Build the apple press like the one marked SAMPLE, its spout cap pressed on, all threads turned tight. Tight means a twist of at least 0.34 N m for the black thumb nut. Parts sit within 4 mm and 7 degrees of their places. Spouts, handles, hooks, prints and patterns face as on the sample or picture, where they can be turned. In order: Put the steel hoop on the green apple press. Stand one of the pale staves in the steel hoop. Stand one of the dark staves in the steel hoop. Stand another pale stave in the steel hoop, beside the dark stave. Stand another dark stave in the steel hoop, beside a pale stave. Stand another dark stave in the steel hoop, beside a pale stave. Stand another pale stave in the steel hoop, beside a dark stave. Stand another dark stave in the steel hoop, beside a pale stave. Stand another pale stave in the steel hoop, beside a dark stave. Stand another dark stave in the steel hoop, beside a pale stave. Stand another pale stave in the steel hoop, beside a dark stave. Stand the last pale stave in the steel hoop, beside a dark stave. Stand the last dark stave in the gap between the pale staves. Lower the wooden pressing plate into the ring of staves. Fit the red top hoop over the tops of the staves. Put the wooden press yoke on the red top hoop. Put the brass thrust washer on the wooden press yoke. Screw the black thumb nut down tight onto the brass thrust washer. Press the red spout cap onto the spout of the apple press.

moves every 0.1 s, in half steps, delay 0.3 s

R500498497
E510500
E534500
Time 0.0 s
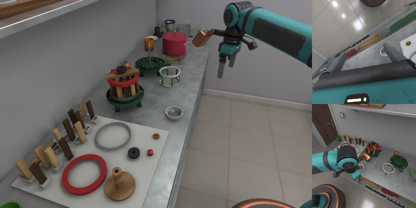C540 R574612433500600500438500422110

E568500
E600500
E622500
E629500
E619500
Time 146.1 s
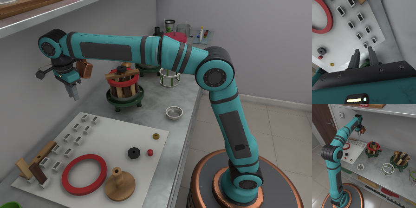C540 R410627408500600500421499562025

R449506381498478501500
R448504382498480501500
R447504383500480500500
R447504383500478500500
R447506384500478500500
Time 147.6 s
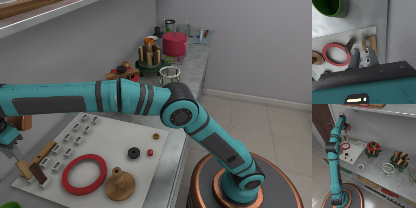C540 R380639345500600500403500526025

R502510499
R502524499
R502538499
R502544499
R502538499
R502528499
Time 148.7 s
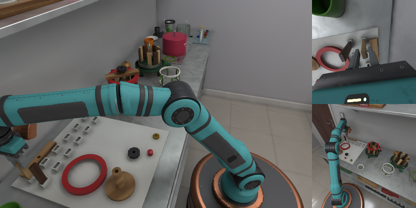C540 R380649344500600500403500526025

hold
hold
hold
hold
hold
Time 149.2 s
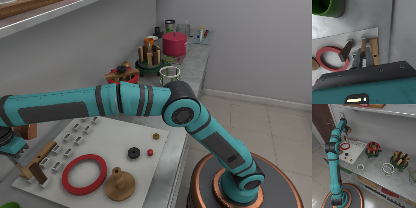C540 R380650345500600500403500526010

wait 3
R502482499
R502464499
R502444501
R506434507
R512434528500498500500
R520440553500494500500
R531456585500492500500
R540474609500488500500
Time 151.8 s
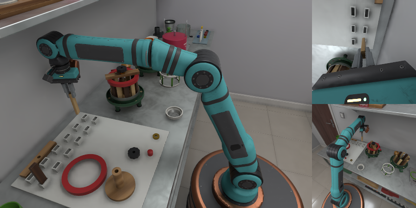C540 R405631422501600500400501499010

R543486623502486500500
R542488623502488500500
R544490622500488500500
R546490621500488500500
R547488623500486500500
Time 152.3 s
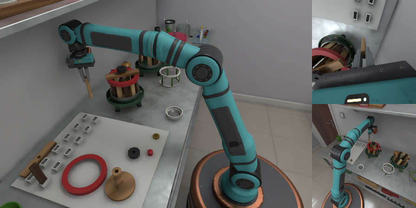C540 R414629450501600500401500488010

R551488621502486500500
R557490620502486500500
R564490615502486500500
R571488611502484500500
R579490607500484500500
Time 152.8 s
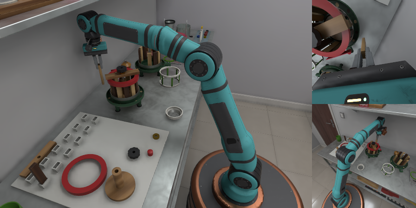C540 R424627479500600499402500478010

R584490603500484500500
R587492601501486498500
R589492596503486499500
R592494595503486499500
R593494594500484500500
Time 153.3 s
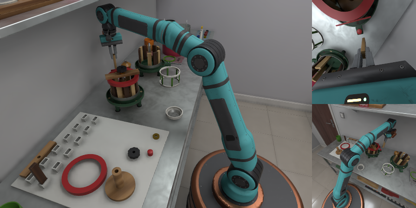C540 R440625504500600499406500466010

R594496594500486500500
R590498591500486500500
R579504580501488498500
R562510567501490498500
R539522549501492498500
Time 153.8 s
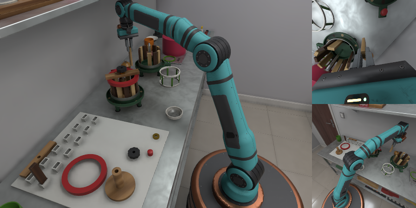C540 R461625527500600500411500455010

R520528534
R506532517
R500528504
R500516500
hold
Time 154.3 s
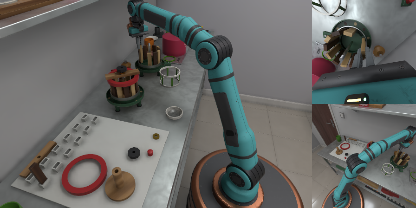C540 R473628541501600500414501449010

R503498499
hold
hold
hold
hold
hold
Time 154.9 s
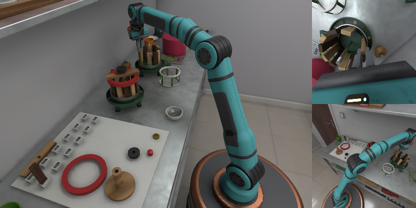C540 R473633542501600500414501449010

R502494497
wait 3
R503498499
hold
R503500499
R501506498
R501512498
R501516498
R501516498
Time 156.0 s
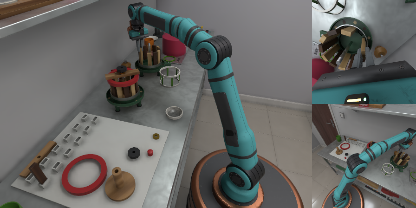C540 R473633542501600500414501449010

R503516499
R503514499
R503512499
R503508499
hold
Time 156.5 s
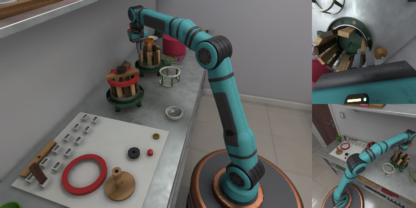C540 R472637542501600500414501449010

hold
R503498499500500500515
hold
hold
hold
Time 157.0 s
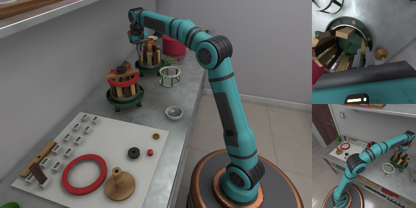C540 R472639542501600500414501449010

R502496497
hold
hold
hold
hold
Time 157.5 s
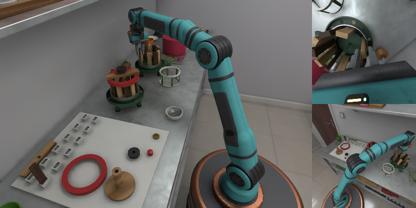C540 R472639542501600500414501449025

R503480499
R502464497
R501444491
R497436477502502501500
R482442448502506501500
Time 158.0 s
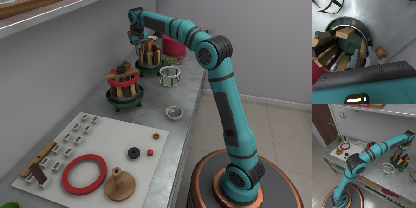C540 R472638542501600500414501449025

R466454417500510500500
R451470393500514500500
R443478384499516502500
R443486380499516502500
R444488379499514502500
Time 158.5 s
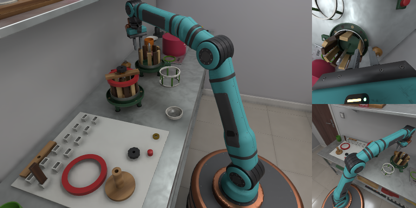C540 R469627534501600500413501451025

R443490379500514500500
R441488379500514500500
R441490379500516500500
R444490378499516502500
R446492377499516502500
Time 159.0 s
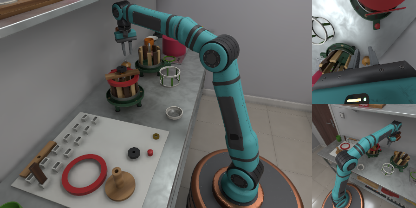C540 R456624508501600500407501462025

R448490376499514502500
R447494376498514499500
R449494376498514499500
R453496375498516501500
R456496374500516502500
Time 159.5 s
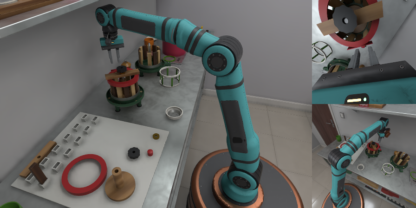C540 R442622480500600501403501474025

R458498371500514502500
R457502371500514500500
R458504373500514500500
R459506372498516500500
R460504373498516502500
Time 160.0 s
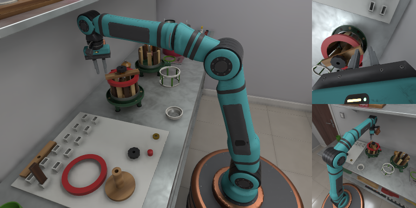C540 R431622451500600501401501486025

R459506373498516502500
R460506372500514502500
R461506371500514500500
R462506372500514500500
R461506371498516500500
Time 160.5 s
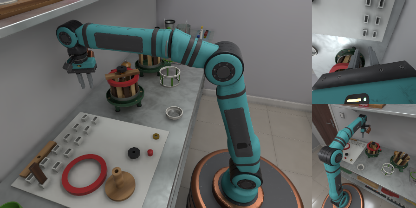C540 R421624422500600500400500498025

R460508372498516500500
R461508372498514500500
R461508371500514502500
R460506372500514502500
R459508370498516500500
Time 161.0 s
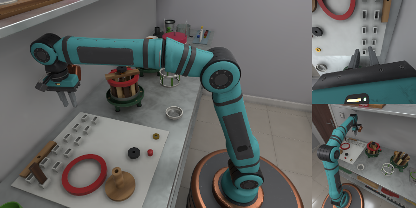C540 R411626393501600500400501510025

R461510373498516500500
R461514373498514500500
R464518375500514502500
R467530389500512500500
R474542410498510501500
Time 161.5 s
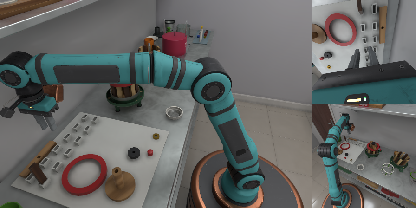C540 R402628364500600500402500522025

R482544445498506501500
R492536473
R499522492
hold
hold
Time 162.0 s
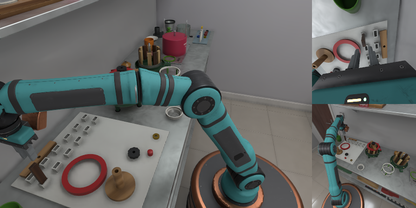C540 R394636341500600500405500530025

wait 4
R503498501
hold
hold
hold
R502508499500502500500
R502522499
R502538499
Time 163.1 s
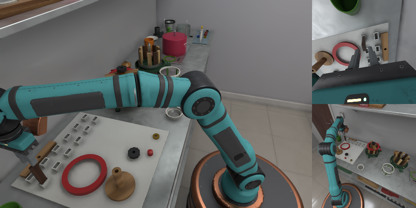C540 R394639340500600500405500530025

R503544501
R503538501
R503528501
R502514499
hold
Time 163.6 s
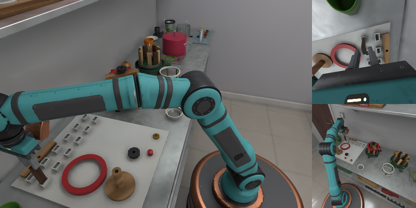C540 R394645340500600500405500531025

hold
R502496499500500500475
hold
hold
hold
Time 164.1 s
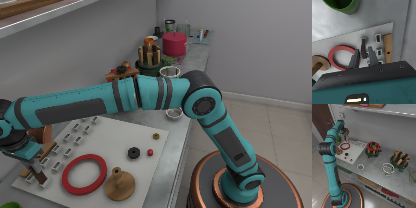C540 R394650340500600500405500531025

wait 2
R503482501
R503464501
R503444501
R506434504
R517432520500496500500
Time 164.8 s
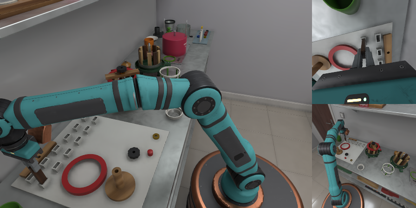C540 R394648340500600500405500531010

R535438541500490500500
R557452568500484500500
R572466587500482500500
R580478598500480500500
R584484601500478500500
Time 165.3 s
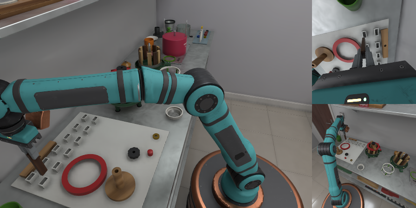C540 R398635345500600500404500527010

R584488601500478500500
R585488599502478500500
R583490598502478500500
R584490598502478500500
R584490599500478500500
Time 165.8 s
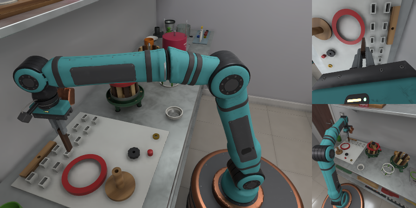C540 R416631367500600499401500511010

R586488600500478500500
R587488599502478500500
R585490598502478500500
R584490597502478500500
R585490599502478500500
